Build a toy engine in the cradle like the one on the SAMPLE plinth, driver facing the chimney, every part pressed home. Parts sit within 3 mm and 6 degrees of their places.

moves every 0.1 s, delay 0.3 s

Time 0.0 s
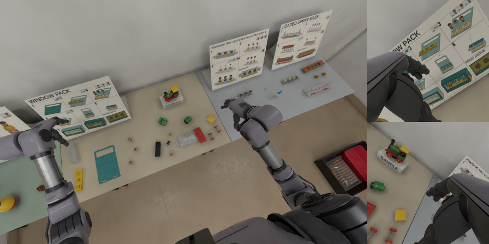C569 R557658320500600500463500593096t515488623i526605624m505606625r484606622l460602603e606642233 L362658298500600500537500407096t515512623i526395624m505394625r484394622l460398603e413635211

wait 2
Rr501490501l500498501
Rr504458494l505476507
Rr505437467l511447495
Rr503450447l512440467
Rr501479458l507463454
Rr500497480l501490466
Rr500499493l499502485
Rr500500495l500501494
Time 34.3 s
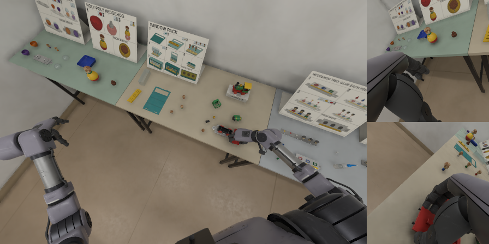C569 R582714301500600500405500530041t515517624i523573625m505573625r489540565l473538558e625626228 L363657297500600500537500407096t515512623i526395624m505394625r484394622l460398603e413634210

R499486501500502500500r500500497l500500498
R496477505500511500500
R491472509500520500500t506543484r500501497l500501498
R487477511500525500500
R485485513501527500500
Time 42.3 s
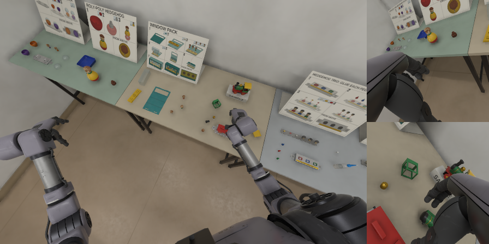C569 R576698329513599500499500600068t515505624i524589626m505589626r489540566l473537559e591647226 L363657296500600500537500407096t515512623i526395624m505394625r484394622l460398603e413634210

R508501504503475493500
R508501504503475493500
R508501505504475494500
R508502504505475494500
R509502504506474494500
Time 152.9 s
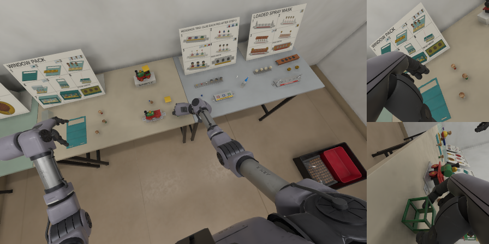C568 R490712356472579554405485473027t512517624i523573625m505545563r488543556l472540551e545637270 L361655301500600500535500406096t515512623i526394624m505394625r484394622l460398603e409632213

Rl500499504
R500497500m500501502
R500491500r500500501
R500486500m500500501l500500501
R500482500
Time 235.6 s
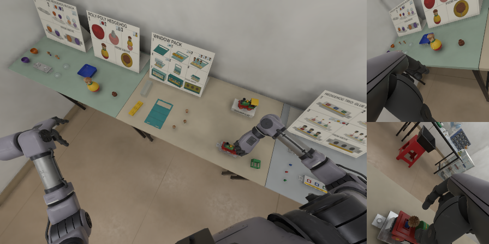C569 R581693288476597505445491417021t515521624i523572625m505543574r489540566l473538559e633618240 L366655298500600500537500407096t515512623i526394624m505394625r484394622l460398603e416632211

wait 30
B500500497
B498501488
B496502475
B495503461
B493504448
B492505439
B491506432
B490506428
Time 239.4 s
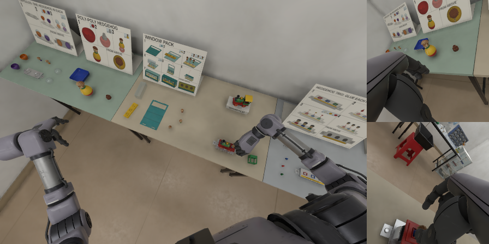C569 R581693290476597506444491418021t515521624i523572625m505543574r489540566l473538559e632618241 L366656304500600500535500406096t515512623i526394624m505394625r484394622l460398603e414632216

B490506427
B490506428
B491506434
B492505442
B494504452
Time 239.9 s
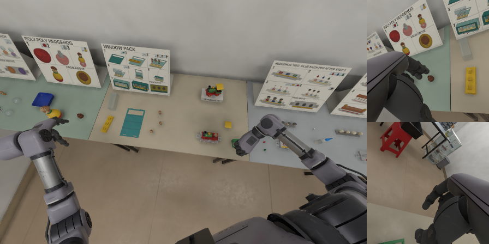C569 R582695284476597506443491419021t515521624i523572625m505543574r489540566l473538559e633620234 L367658301500600500534500406096t515512623i526394624m505394625r484394622l460398603e414635212

R500500500 B495503463
B497502477
B499501490
hold
hold
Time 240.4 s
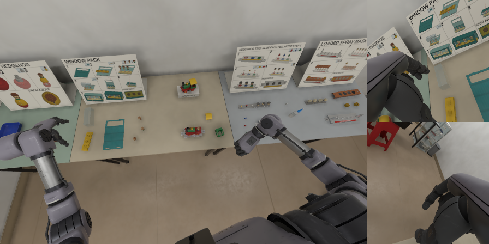C569 R578695285476597506444491417021t515521624i523572625m505543574r489540566l473538559e630620237 L363658298500600500536500407096t515512623i526394624m505394625r484394622l460398603e412635210

hold
hold
hold
hold
hold
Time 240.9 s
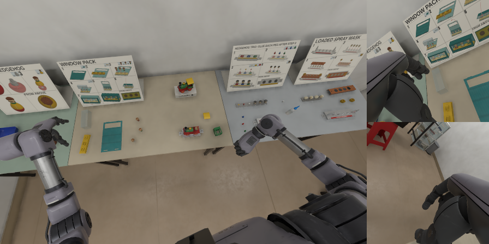C569 R577695286476597505445491417021t515521624i523572625m505543574r489540566l473538559e629620238 L362658296500600500537500407096t515512623i526394624m505394625r484394622l460398603e412635209

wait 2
R494500510502507503500t500497500i500503500
R487501520504515506500t500493500i501507500
R482501528506521508500t500490500i501509500
R478502532508524510500i501508500
R477503533510525509500
R476505534511526509500i500502500
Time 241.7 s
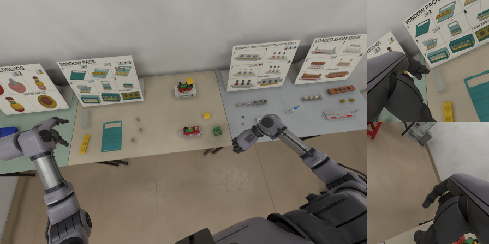C569 R573695292472595513434491425028t515517624i523577625m505543574r489540566l473538559e630620239 L362658297500600500537500407096t515512623i526394624m505394625r484394622l460398603e412635209

R475506533511526508500
R476508532511525506500
R478511529511523505500
R481513524510520504500
R488510514507512501500
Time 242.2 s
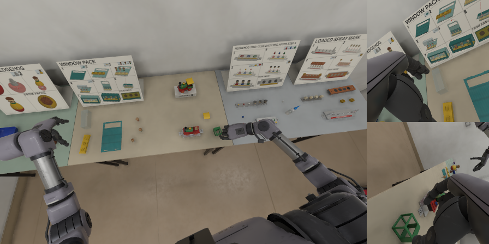C569 R560698311471586542409489461037t515511624i524583625m505543574r489540566l473538559e625625235 L362658296500600500537500407096t515512623i526394624m505394625r484394622l460398603e412635209

R495507506503505500500
hold
hold
hold
hold
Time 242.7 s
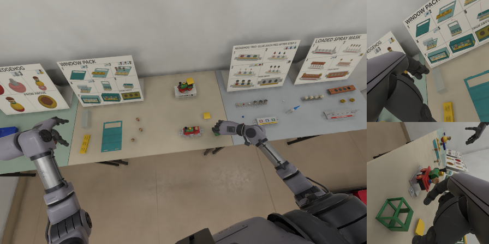C569 R554703321480579558402488482037t515511624i524583625m505543574r489540566l473538559e613637228 L362658297500600500537500407096t515512623i526394624m505394625r484394622l460398603e412635209

hold
R499509500501500500500t500502500i500499500
R499518499t500505500i500495500
R499520499t500505500
R500517500i500495500
R500514501t500503500i500495500
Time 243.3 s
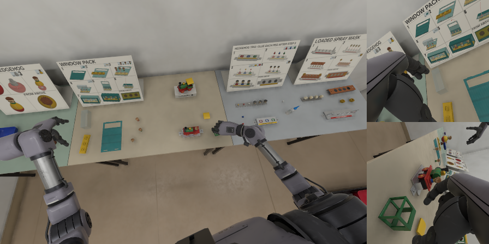C569 R554705321480578559402488482036t515512624i524582625m505543574r489540566l473538559e611637228 L362658297500600500537500407096t515512623i526394624m505394625r484394622l460398603e412635209

R500510500t500503500i500495500
R500505499t500503500i500496500
Rt500503500i500496500
R500500500t500504500i500496500
Ri500496500
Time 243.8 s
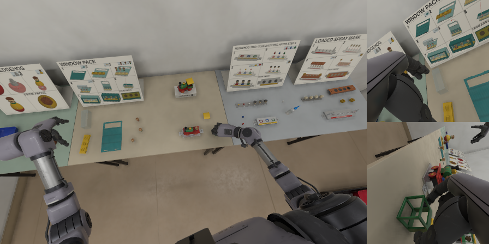C569 R554713320480578559402488482026t515517624i523574625m505543574r489540566l473538559e606641229 L362658296500600500537500407096t515512623i526394624m505394625r484394622l460398603e412635209

Rt500505499i499495499
Rt502518496i499483495m500500498r500500498l500500498
Rt503530491i498471489m500500497r500500497
Rt504534489i498468487m500500497r500500497l500500497
Rt504534489i497467486m500500497r500500497
Rt506534488m500500497r500500497l500500498
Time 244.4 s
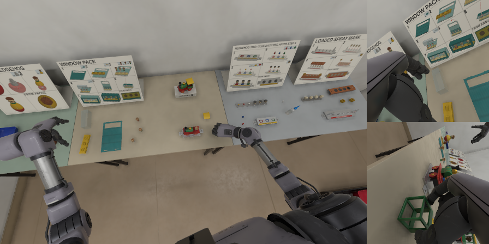C569 R554713320480578559402488482021t515521624i523570625m505543574r489540566l473538559e606641229 L362658296500600500537500407096t515512623i526394624m505394625r484394622l460398603e412635209

Rt508534488m500500497r500500497l500500498
Rm500500497r500500497l500500498
hold
Rt509534488m500500497r500501497l500501498
hold
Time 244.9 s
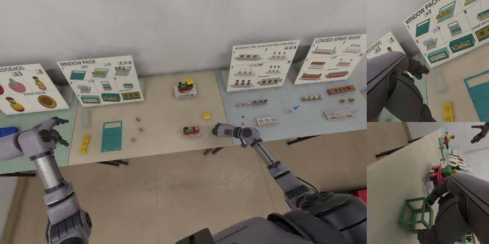C569 R554713320480578559402488482019t511522624i522569625m505544569r489540560l473538555e606641229 L362658296500600500537500407096t515512623i526394624m505394625r484394622l460398603e412635209

R500498500m500500497l500501498
R500492500m500501498r500501499
R499483500498502501500
R495472500492507504500t508535488m500501499r500502499l500501499
R490467500486512506500
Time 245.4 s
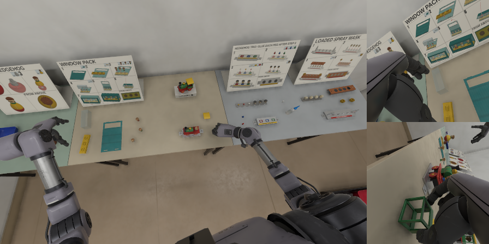C569 R554713320480578559402488482019t513522624i522569625m505544564r488541557l473539552e606641229 L362658296500600500537500407096t515512623i526394624m505394625r484394622l460398603e412635209

R487472501483515508500
R486481501481517510500
R486486501481518510500
R486489501481518510500
R487492501481517511500
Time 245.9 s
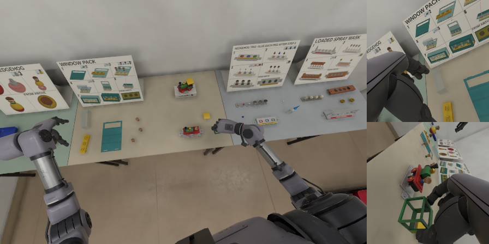C569 R550699320482586547402479501020t513522624i522569625m505545563r488543555l472540551e610639227 L362658297500600500537500407096t515512623i526394624m505394625r484394622l460398603e412635209

R487493501482517511500
R487494501482518511500
R487495500482518511500
R488496501482518511500t509535488l500501500
R488497501482518511500
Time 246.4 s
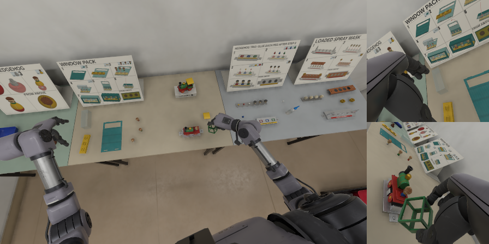C569 R543694320475595521415468541020t513522624i522569625m505545563r488543555l472540551e604642227 L362658297500600500537500407096t515512623i526394624m505394625r484394622l460398603e412635209

R488499500482518511500
R488500499483518512500
R488500499483518512500
R488500500483518512500
R488501500484518512500
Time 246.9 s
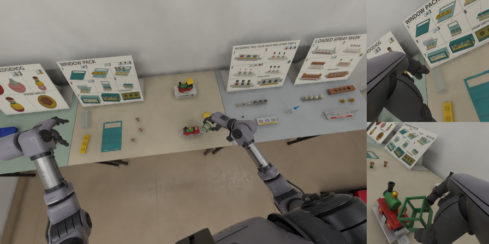C569 R535692319459591500441474576021t516521624i522569625m505545563r488543555l472541551e597645226 L362658296500600500537500407096t515512623i526394624m505394625r484394622l460398603e412635209

R489502499484518513500
R489504498484519513500
R489505499485518513500
R489507499486515512500
R492507499489513509500
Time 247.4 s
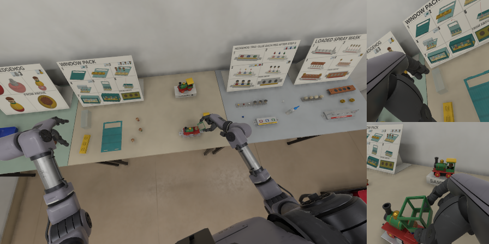C569 R528692318437577491475492597021t516521624i522569625m505545563r488543555l472541551e589648222 L362658296500600500537500407096t515512623i526394624m505394625r484394622l460398603e412635209

R495506499494508505500t505535487
R498504499497503502500
R500501500499501501500
hold
hold
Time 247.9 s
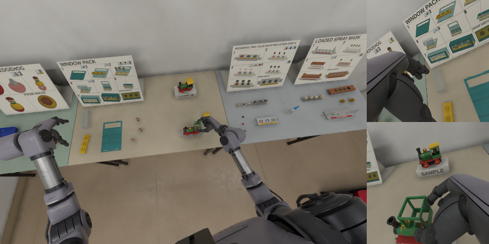C569 R523695318422562493501512599021t516521624i522569625m505545563r488543555l472541551e581650218 L362658296500600500537500407096t515512623i526394624m505394625r484394622l460398603e412635209

hold
hold
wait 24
R500504501500498499500
R500508502501497499500
R500510502
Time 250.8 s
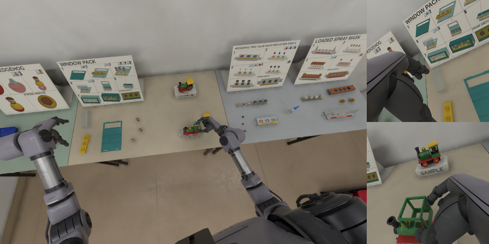C569 R523695318421561494502512599020t515521624i522569625m505545563r488543555l472541551e581650218 L362658296500600500537500407096t515512623i526394624m505394625r484394622l460398603e412635209

R500510500
R500511499
R500512500
R500512501
R500511500
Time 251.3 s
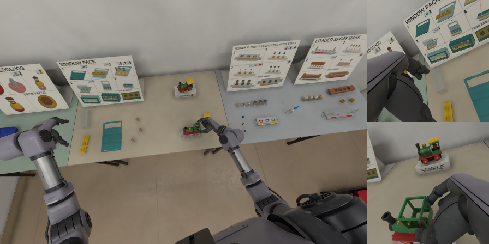C569 R523700318422562492499512599020t515522624i522569625m505545563r488543555l472541551e581650220 L362658296500600500537500407096t515512623i526394624m505394625r484394622l460398603e412635209

R500511499
R500510500
R500507501
R500504500
R500504499
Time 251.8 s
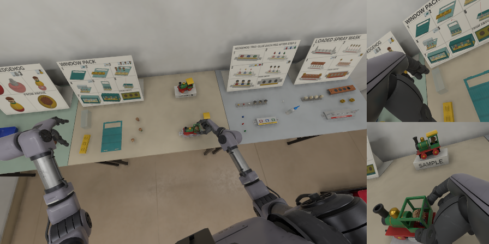C569 R523706318422562492499512599020t515522624i522569625m505545563r488543555l472541551e580650221 L362658296500600500537500407096t515512623i526394624m505394625r484394622l460398603e412635209

R500505498499500499500
R501506498
R501507497t504535488
R501509496499499499500
R500510495
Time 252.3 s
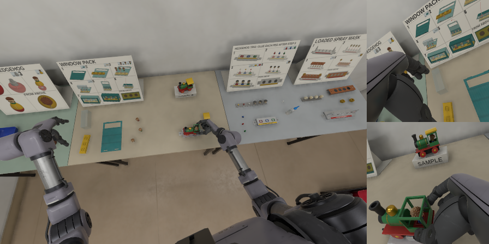C569 R522708318422562492499512599020t516521624i522569625m505545563r488543555l472541551e579651222 L362658297500600500537500407096t515512623i526394624m505394625r484394622l460398603e412635209

hold
Rt502535488
hold
R501508495
R500504497
R500500499500500499500
R500499499
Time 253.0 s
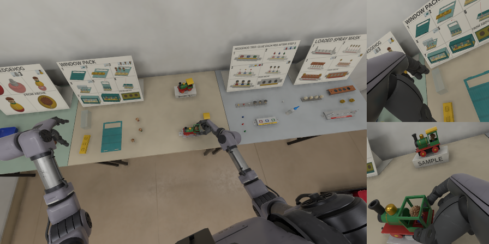C569 R523708318422562492498511599021t517521624i522569625m505545563r488543555l472541551e579651222 L362658297500600500537500407096t515512623i526394624m505394625r484394622l460398603e412635209

hold
hold
hold
hold
hold
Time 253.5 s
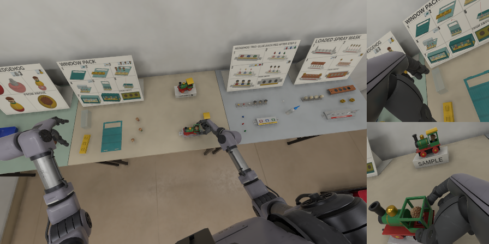C569 R522707318422562492499511599020t514521624i522569625m505545563r488543555l472541551e579651222 L362657297500600500537500407096t515512623i526394624m505394625r484394622l460398603e412635209

hold
hold
Rt506535488
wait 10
Rt507535488
hold
hold
hold
hold
hold
hold
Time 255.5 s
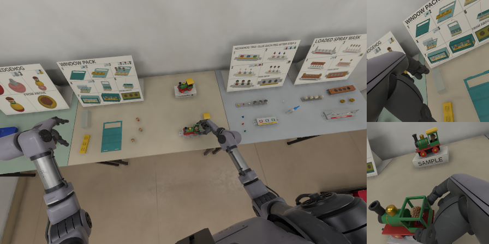C569 R523708318422563492498511599020t516521624i522569625m505545563r488543555l472541551e579651222 L362658297500600500537500407096t515512623i526394624m505394625r484394622l460398603e412635209

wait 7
Rt506529492i498473490
Rt502511498i499489497
Rt499500500i500501500
Rt500500499
Rt500500499
Rt500499500i500500499
Rt500498500i500502500
Rt500494500i501506500m500499503r500499502l500499502
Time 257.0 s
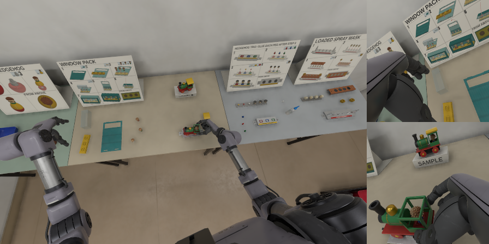C569 R523708318422563492498511599024t515519624i523571625m505545563r488543555l472541551e579651222 L362658296500600500537500407096t515512623i526394624m505394625r484394622l460398603e412635209

Rt500493500i501510500m500499507r500499505l500499504
Rt500495500i501507500m500498507r500499505l500499504
Rt499499500i500503500m500500506r500499505l500499504
Rm500500505r500499505l500499504
Rr500499504l500499503
R500494501r500499503l500499502
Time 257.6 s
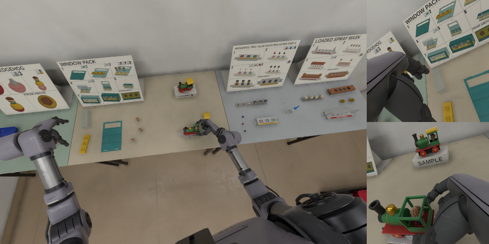C569 R523708318422563492498512599034t515512624i524580625m505543569r488542560l472540555e579651222 L362658296500600500537500407096t515512623i526394624m505394625r484394622l460398603e412635209

R500488501m500500501r500499502
R500482500l500499501
R500478499
R500476500
R500476500
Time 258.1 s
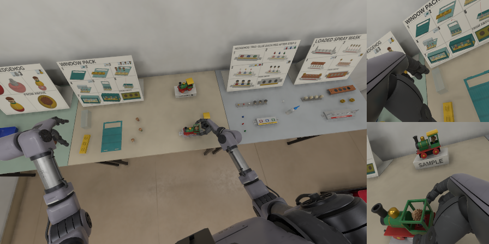C569 R523705318422563492498512599034t515513624i524580625m505543574r489540566l473538559e580650222 L362658297500600500537500407096t515512623i526394624m505394625r484394622l460398603e412635209

R500472500500500501500
R500470500
R500480500
R500493500
hold
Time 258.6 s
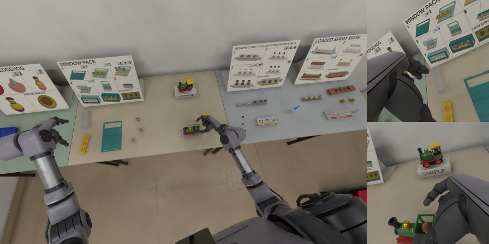C569 R523692318422562492499511599034t515513624i524580625m505543574r489540566l473537560e582650219 L362658296500600500537500407096t515512623i526394624m505394625r484394622l460398603e412635209

hold
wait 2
Rt500497501i500503501m500500504
Rt500490502i501510502m500505523
Rt501482501i502518501m500528544
Rt501480498i502518499m500552543
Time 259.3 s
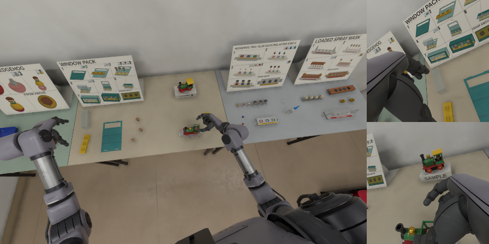C569 R523687318422562492499512599034t515513624i524580625m505543574r489540566l473537560e583649219 L362658296500600500537500407096t515512623i526394624m505394625r484394622l460398603e412635209

Rt501486497i501513497m500555525
Ri501507498m500537507
Rt500497499m500516500
hold
hold
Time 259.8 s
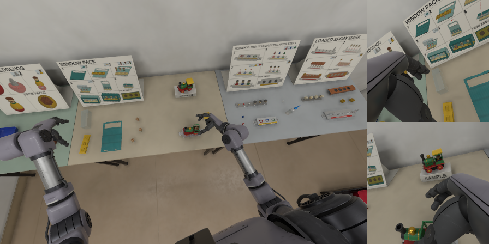C569 R523687318422562492499512599090t515491624i526603625m505590625r489540566l473537560e583649219 L362658296500600500537500407096t515512623i526394624m505394625r484394622l460398603e412635209

hold
R500500501500499499500t500502501
R502504505500493496500t500510502i500496501m500496500
R503508510501486493500t500513501i499493501m500493500
R505508514503481490500t500514501i499491501m500490500
R506506515504478489500t500510500i499491500m500489500
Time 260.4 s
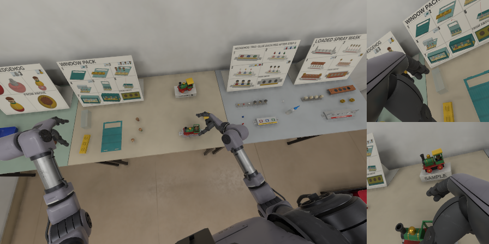C569 R523687318422562491498512599096t515488623i526606624m505606625r489540566l473537560e583649219 L362658296500600500537500407096t515512623i526394624m505394625r484394622l460398603e412635209

R506504515505475488500t500504500i499490500m500489500
R506503516506475488500t500505500i499490500m500489500
R506503515507476489500t500505500i500499500m500498500
R506503514507476490500t500518498i500496500m500495499r500500498l500501498
R506503514509475491500t500501500i500498500m500498500r500501500l500501500
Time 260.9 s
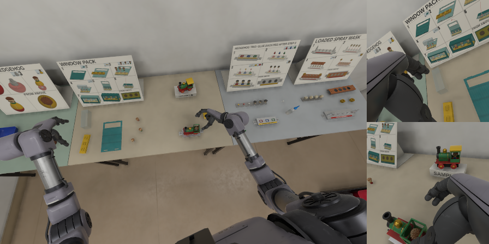C569 R526691324442576471465509593071t515506625i525592626m505592625r489540566l473537560e586649237 L362658297500600500537500407096t515512623i526394624m505394625r484394622l460398603e412635209

R505503513510476492500i500496500m500497500r500500501l500500501
R505504512510476492500r500500501
R506505512511476493500
R506505513512476494500
R506505512512476495500
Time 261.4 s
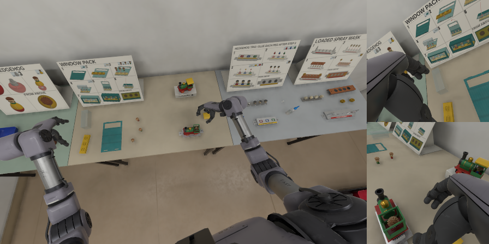C569 R530693332473589464428506569058t515512625i524585626m505585625r489540566l473538559e580646255 L362658297500600500537500407096t515512623i526394624m505394625r484394622l460398603e412635209

R507507512512475497500
R507508512513475498500
R508510511513476499500
R507512511512476500500
R507516510511479500500
